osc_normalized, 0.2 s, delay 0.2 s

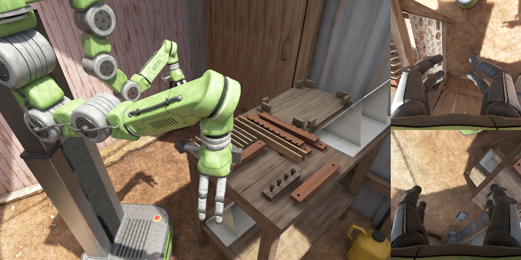R 542 -322 265, 0 0 -100, 15 99 0, 126, tips 18 -74 147, 18 74 147, -18 74 147, -18 -74 147. L 312 444 103, 17 -15 -97, -71 67 -23, 49, tips 18 33 146, 18 -32 147, -18 -32 147, -18 32 147. Base. Camera 566 -700 722, -13 80 -59, 99 11 -7

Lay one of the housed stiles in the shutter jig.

[-0.018, 0.005, 0.004, 0.000, 0.000, 0.000, -1.00, 0.000, 0.000, 0.000, 0.000, 0.000, 0.000, 0.000, 0.000, 0.000, 0.000, 0.000, 0.000, -0.017, 0.004, -0.005, 0.000, 0.000, 0.000, 0.22, 0.000, 0.000, 0.000, 0.000, 0.000, 0.000, 0.000, 0.000, 0.000, 0.000, 0.000, 0.000, -0.085, 0.341, -0.168]
